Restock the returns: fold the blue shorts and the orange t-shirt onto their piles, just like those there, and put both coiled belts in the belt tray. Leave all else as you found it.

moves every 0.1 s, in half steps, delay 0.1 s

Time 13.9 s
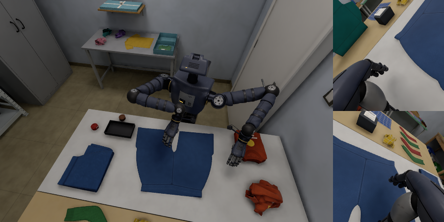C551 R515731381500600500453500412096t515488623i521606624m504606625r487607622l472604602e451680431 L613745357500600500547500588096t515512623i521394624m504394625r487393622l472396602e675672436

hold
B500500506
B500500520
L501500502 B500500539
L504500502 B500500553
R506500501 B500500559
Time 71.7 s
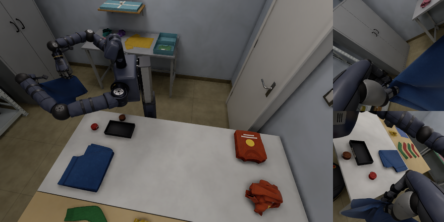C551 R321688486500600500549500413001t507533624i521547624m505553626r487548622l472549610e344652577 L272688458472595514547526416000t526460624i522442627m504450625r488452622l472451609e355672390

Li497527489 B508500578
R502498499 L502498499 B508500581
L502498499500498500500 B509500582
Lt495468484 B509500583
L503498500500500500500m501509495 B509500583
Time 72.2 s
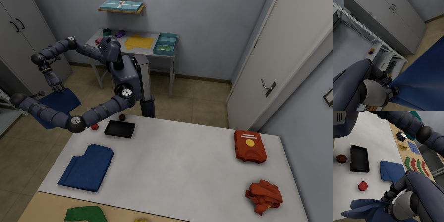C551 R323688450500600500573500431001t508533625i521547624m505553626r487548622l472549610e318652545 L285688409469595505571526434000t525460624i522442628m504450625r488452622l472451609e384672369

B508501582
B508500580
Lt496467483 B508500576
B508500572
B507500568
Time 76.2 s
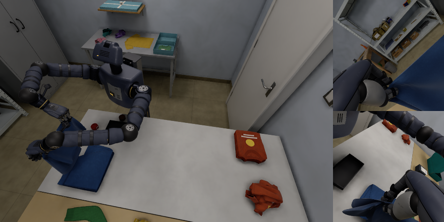C551 R356688390500600500599500483002t509533625i521547625m505553626r487547621l472549610e300652462 L347688335472595487595526484000t523461624i522442628m504449625r488452622l472451609e455672357

hold
hold
hold
hold
hold
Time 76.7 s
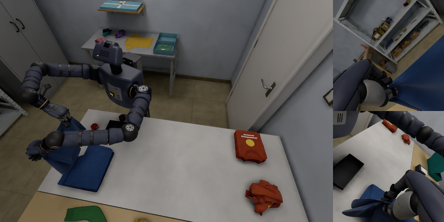C551 R356688390500600500599500483002t509533625i521547625m505553626r487547621l472549610e300652462 L347688335472595487595526484000t523461624i522442628m504449625r488452622l472451609e455672357

hold
hold
hold
hold
hold
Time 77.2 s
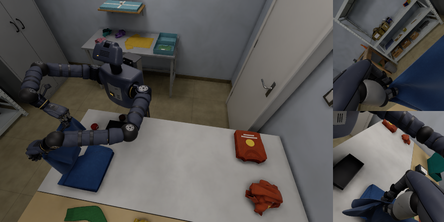C551 R356688390500600500599500483002t509533625i521547625m505553626r487547621l472549610e300652462 L347688335472595487595526484000t523461624i522442628m504449625r488452622l472451609e455672357

hold
hold
hold
hold
hold
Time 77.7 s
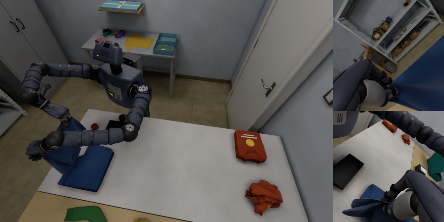C551 R356688390500600500599500483002t509533625i521547625m505553626r487547621l472549610e300652462 L347688335472595487595526484000t523461624i522442628m504449625r488452622l472451609e455672357

hold
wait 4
R492500499 L492500499
R479500496 L479500496
R465502494 L465502494
R454504492 L454504492497500500500
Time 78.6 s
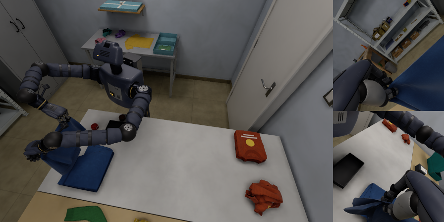C551 R353688390500600500599500483002t509533625i521547625m505553626r487547621l472549610e300653462 L344688334472595487595526484000t523461624i522442628m504449625r488452622l472451609e453672358

R451506492 L453506490
R453508490 L456508491
R456512488 L457512490497498502500
R462518486e499508496 L460516487
R469528486e500508493 L469526486
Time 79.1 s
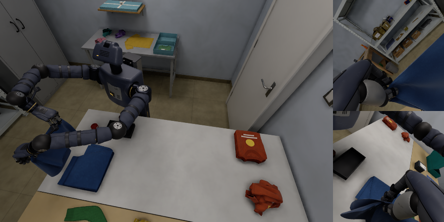C551 R340691387501600500599499483002t509533625i521547625m505553626r487547621l472549610e298656462 L331691332472595485595526484000t523461624i522442628m504449625r488452622l472451609e439672361

R479534486 L479534486497500500500
R489542488 L488540487
R497544492 L496544491498500501500
R505544496500500503500 L505544496500500503500
R513544498501500504500e501508494 L513544498502500503500
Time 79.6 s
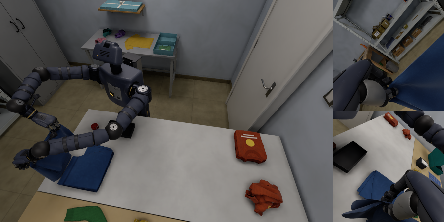C551 R336702384500600500599500483002t509533625i521547625m505553626r487547621l472549610e297661461 L327702328471594484595526484000t523461624i522442628m504449625r488452622l472451609e433677363

R523540498502500506500 L523540498504500505500e535526486
R532534496500500507500 L532536493e540520483
R536532495499500506500 L537532492502500503500
R538532494501500504500 L536532495504500505500
R536534495501500504500 L535534496504500505500
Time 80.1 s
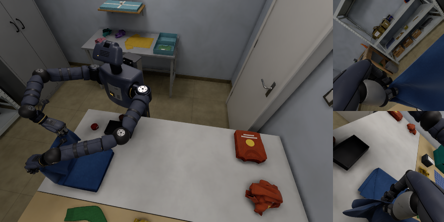C551 R343713382495600501598505483002t509533625i521547625m505553626r487547621l472549610e298663458 L334713327468594486594530485000t523461624i522442628m504449625r488452622l472451609e442685359

R535534496501500504500 L534534495502502503500
R534534495501500504500 L534534495502502503500
R534534495501500504500 L534534495504500505500
R535534496499500506500e513500480 L535534494505500504500
R535534496499500506500e514498479 L535534494504502505500
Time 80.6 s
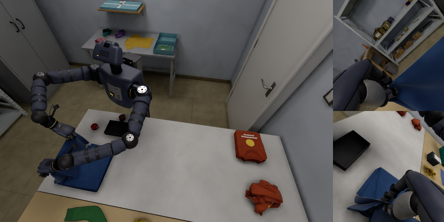C551 R352722381491600502598510483002t509533625i521547625m505553626r487547621l472549610e301665452 L343722326464593489593534485000t523461624i522442628m504449625r488452622l472451609e453693357

R535532496501500504500e514502479 L534534495502502503500
R534532495501500504500e515506476 L535534496502500503500
R534534495501500504500e516506475 L535532494504500505500
R536534495501500504500e520506473 L535534494505502504500
R536534495501500504500e519506476 L535534494505502504500
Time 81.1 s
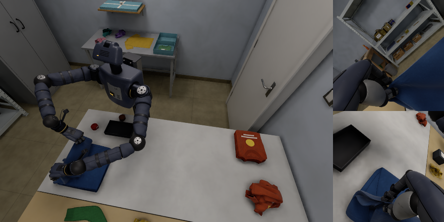C551 R361732379486599503598514484001t509533625i521547625m505553626r487547621l472549610e305666446 L352732324461592492591538485000t523461624i522442628m504449625r488452622l472451609e462700358

R536532495499500506500e521504474 L535532494505502504500
R536532495499500506500e522506473 L535532494505502504500
R536532495501500504500e526508471 L535532494505502504500
R535532494501500504500e525506474 L538534494505502504500
R535532494499500506500e528506471 L537532492505502504500
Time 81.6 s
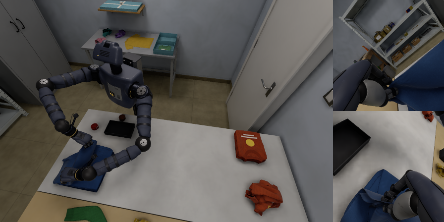C551 R371741378481598504597519484001t509533625i521547625m505553626r487547621l472549610e311667439 L362741322457590498590542485000t523461624i522442628m504449625r488452622l472451609e469707359

R536532495499500506500e528504474 L537532492505502504500
R536530495501500504500 L534530495505502504500
R529524496501500504500 L529526496
R520516497500500503500 L520518497501500502500
R510508500 L510508500501500502500
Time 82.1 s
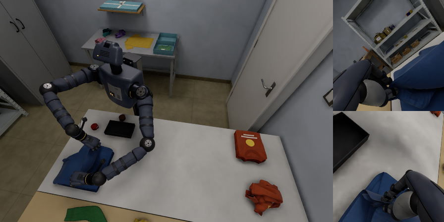C551 R380749376477597504596524484001t509533625i521547625m505553626r488547621l472549610e318669431 L371749321455589501588545485000t523461624i522442628m504449625r488452622l472451609e475713362

hold
hold
L499500498
R500500500
L500500500
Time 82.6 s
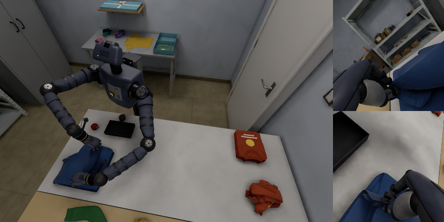C551 R381749376476597504596524484001t509533625i521547625m505553626r488547621l472549610e319669431 L372749321454589502588545486000t523461624i522442628m504449625r488452622l472451609e476714362

R498498501 L498498501
R491488502 L491488502
R484478502500500497500 L482476503498500497500
R474464505499500496500 L472464506495498496500
R465454506500500493500 L466454508495498496500e488464487
R460452507500500493500 L462452509494498495500
